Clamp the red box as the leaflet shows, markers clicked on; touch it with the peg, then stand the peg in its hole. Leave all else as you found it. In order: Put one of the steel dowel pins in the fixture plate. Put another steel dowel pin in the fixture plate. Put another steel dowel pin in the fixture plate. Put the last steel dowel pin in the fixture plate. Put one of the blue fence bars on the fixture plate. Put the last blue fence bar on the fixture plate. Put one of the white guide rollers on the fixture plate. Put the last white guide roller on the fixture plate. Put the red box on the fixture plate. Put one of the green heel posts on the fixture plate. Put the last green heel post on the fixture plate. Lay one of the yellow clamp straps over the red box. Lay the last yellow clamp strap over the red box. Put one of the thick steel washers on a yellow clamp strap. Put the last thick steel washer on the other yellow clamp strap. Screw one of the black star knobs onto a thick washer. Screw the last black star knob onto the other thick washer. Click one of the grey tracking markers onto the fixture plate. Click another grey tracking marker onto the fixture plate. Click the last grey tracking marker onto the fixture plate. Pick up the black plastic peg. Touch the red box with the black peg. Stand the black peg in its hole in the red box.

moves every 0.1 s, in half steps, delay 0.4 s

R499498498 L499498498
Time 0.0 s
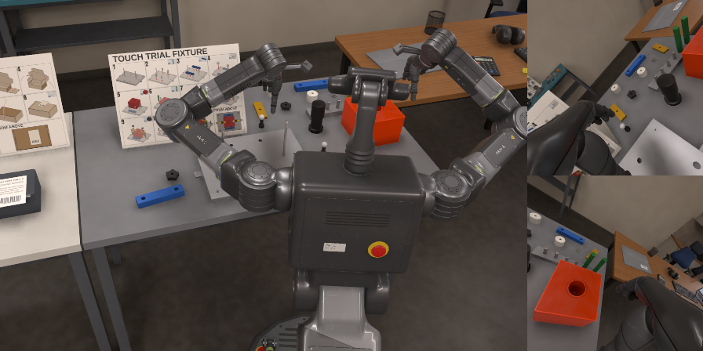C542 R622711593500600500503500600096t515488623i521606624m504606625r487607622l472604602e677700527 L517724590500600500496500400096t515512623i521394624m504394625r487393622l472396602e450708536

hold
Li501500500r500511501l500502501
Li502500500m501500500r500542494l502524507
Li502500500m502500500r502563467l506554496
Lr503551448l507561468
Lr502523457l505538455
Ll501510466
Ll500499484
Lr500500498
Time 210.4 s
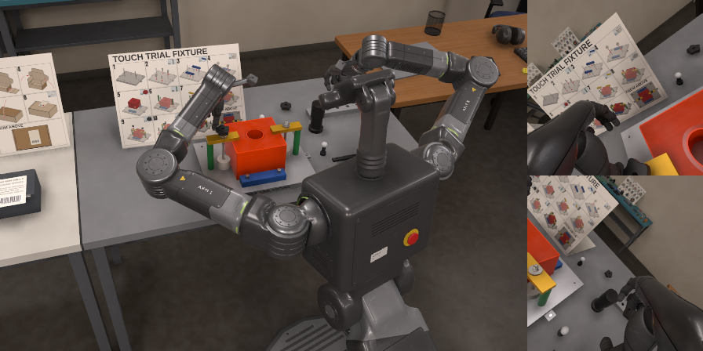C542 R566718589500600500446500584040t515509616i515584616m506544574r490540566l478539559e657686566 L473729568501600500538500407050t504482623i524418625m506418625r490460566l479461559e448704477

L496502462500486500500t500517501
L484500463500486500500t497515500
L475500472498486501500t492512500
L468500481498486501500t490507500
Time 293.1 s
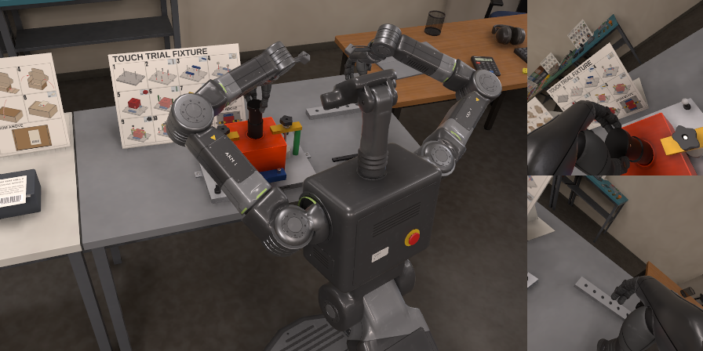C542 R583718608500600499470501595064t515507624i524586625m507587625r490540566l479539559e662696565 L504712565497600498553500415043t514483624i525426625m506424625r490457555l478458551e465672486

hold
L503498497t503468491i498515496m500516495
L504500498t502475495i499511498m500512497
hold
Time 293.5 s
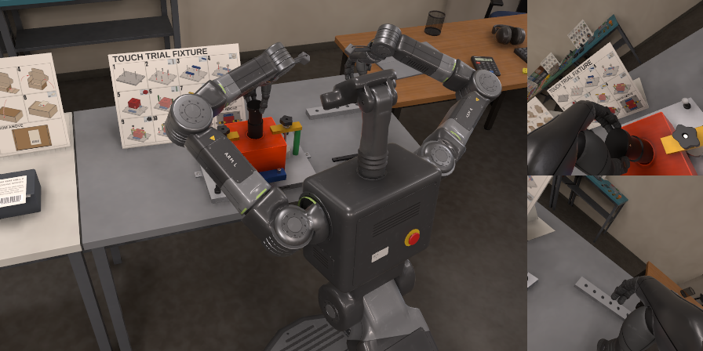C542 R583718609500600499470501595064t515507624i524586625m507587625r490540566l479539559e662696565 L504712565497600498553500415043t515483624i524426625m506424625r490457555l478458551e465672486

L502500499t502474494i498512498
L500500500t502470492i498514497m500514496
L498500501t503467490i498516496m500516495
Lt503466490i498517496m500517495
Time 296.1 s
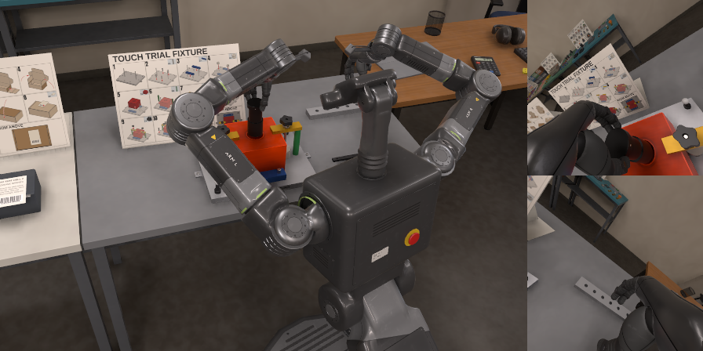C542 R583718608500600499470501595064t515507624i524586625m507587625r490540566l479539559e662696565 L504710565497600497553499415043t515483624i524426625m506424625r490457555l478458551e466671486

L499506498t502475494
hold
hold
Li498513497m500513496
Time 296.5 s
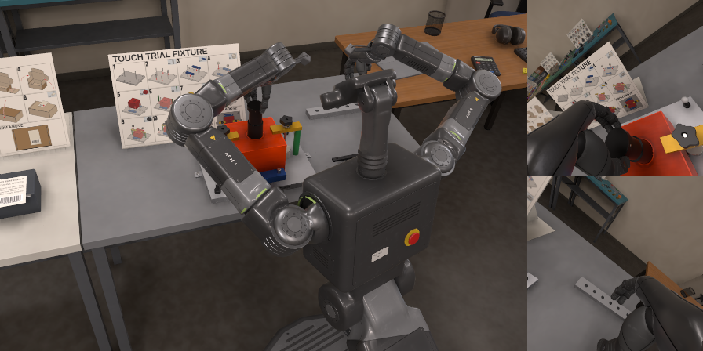C542 R583718609500600499470501595064t515507624i524586625m507587625r490540566l479539559e662696565 L504713565497600497553499415043t515483624i524426625m506424625r490457555l478458551e465672486

Lt502471493i498514497m500515496
L498504496t503466490i498517496m500517495
L498520496
L498536496t502475494i498512497m500513496
L500546496t501476494
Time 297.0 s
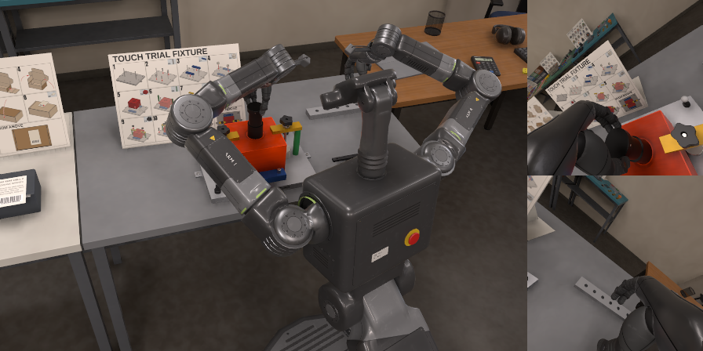C542 R583718609500600499470501595064t515507624i524586625m507587625r490540566l479539559e662696565 L504714565497600497553499415043t515483624i524426625m506424625r490457555l478458551e465673486

L501548497e494518507
L501550497i498512498e497516508
L499546498t502474494
L498536496t503471492i498514497m500514496
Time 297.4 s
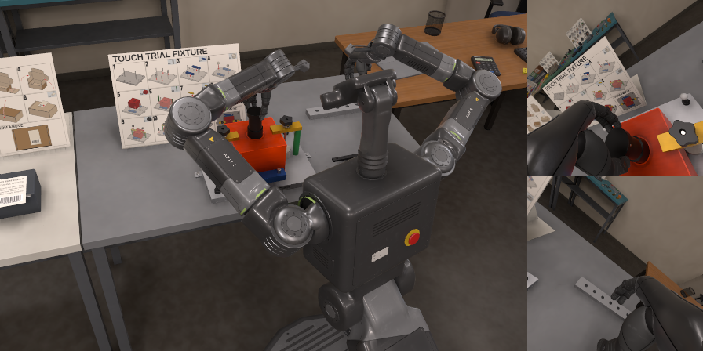C542 R583718609500600499470501595064t515507624i524586625m507587625r490540566l479539559e662696565 L504720565497600497553499415043t515483624i524426625m506424625r490457555l478458551e464676487

L498524496t503467490i498516496m500516495
Lt502472493i498513497m500514496
L501502497t502475494i498512497m500513496
Li498512498m500512497
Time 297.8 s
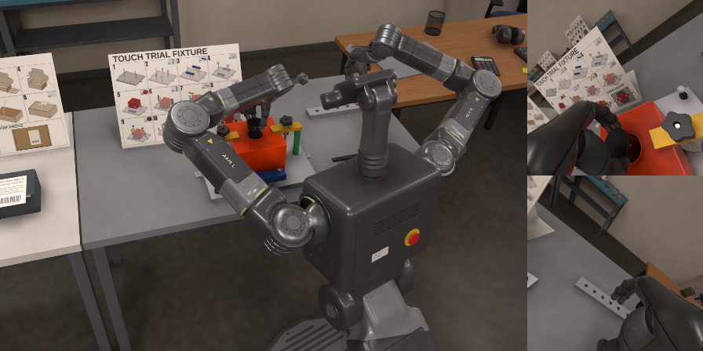C542 R583718609500600499470501595064t515507624i524586625m507587625r490540566l479539559e662696565 L504730565496600497553499415043t515483624i524426625m506424625r490457555l478458551e463679488

hold
Lt502478495i498510498m500511497
L498496496t501490499i499505499m500505499
Lt500501500i500500499m500501500
Lt500501500i500499500m500499500
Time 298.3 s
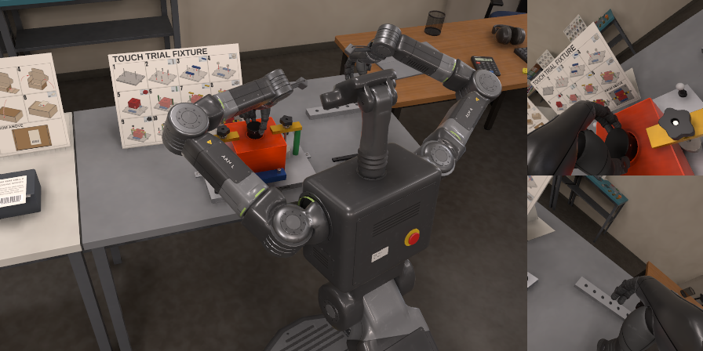C542 R583718608500600499470501595064t515507624i524586625m507587625r490540566l479539559e662696565 L504731565497600497553499415043t515483624i524426625m506424625r490457555l478458551e462680488

L501494497t500501500i500498500m500498500
L501478497t500501500i500498500m500498500
L498454496t500503500i500496500m500496500
L483442477t500508500i500491500m500491500r500502504l501502503
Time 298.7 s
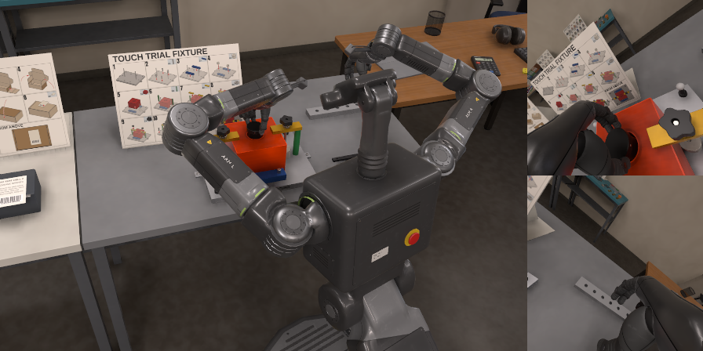C542 R583718609500600499470501595064t515507624i524586625m507587625r490540566l479539559e662696565 L504731565497600497553499415046t515485625i524425625m506423626r490457555l478458551e462680488

L459446451t500512499i500487500m500487499l501503504
L435452422502498499500t500510500i499489500r500502507l500501503e451486413
L421454406m500495500r500500504l501502503e444492393
L418454398502500499500r500500502l501502503e447500384
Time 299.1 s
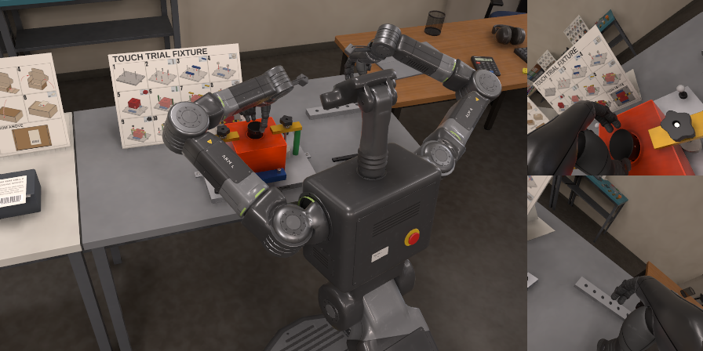C542 R583718609500600499470501595064t515507624i524586625m507587625r490540566l479539559e662696565 L504727565497600497553499415050t515486625i524422625m506421626r490457555l478458551e463678488

L422456401501500497500r500500502l501502503
L429460413r500500502l500500502
L443468429r500500502
L465478456r500500502l500499501
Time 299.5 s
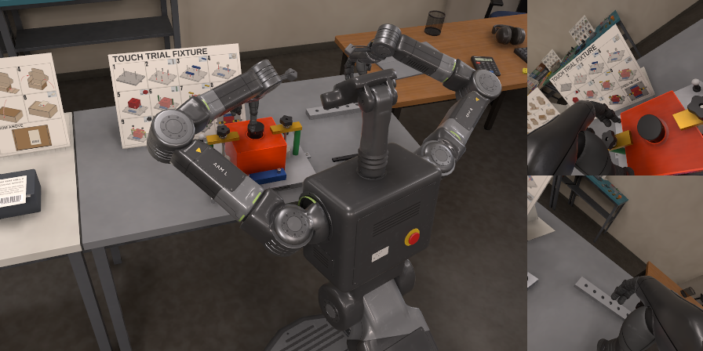C542 R583718608500600499470501595064t515507624i524586625m507587625r490540566l479539559e662696565 L493717552497600498554500416075t515498624i524409625m506408625r490459562l478460555e454675472

Ll500499501
L498496495r500501501
hold
Ll501500501
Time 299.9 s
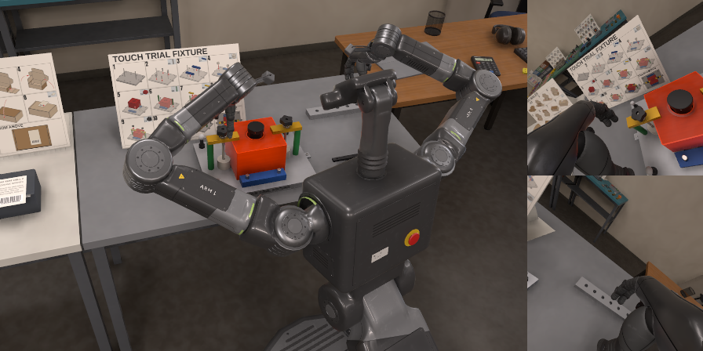C542 R583718608500600499470501595064t515507624i524586625m507587625r490540566l479539559e662696565 L478709534498600499554500416075t515499625i524409625m506408626r490459564l478462558e446679450

L501498497
hold
hold
hold
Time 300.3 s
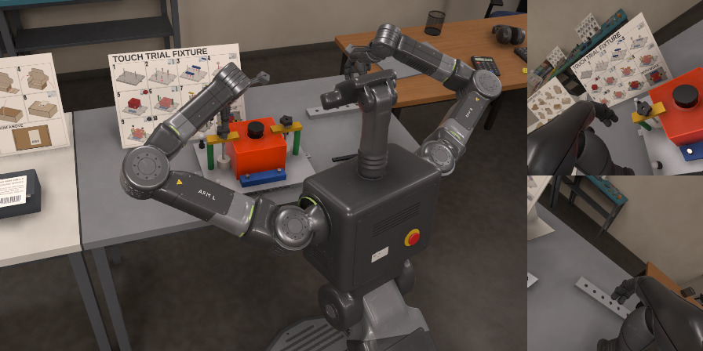C542 R583718609500600499470501595064t515507624i524586625m507587625r490540566l479539559e662696565 L477709533498600499554500416075t515499625i524409625m506408626r490460566l478461559e446679449

hold
hold
hold
hold
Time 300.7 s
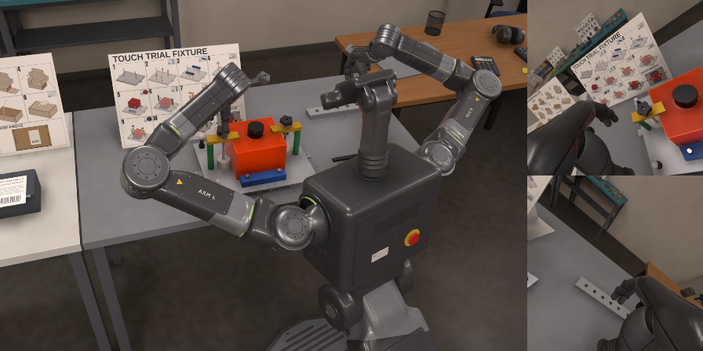C542 R583718608500600499470501595064t515507624i524586625m507587625r490540566l479539559e662696565 L477709533498600499554500416075t515499625i524409625m506408626r490460566l479461560e446679450

hold
hold
hold
hold
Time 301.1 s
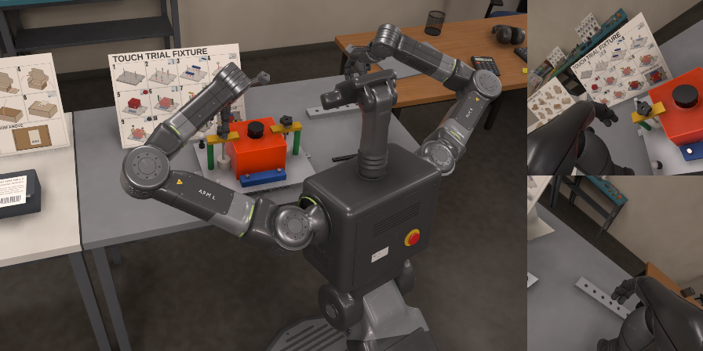C542 R583718608500600499470501595064t515507624i524586625m507587625r490540566l479539559e662696565 L477709533498600499554500416075t515499625i524409625m506408626r490460566l479461560e446679450

done
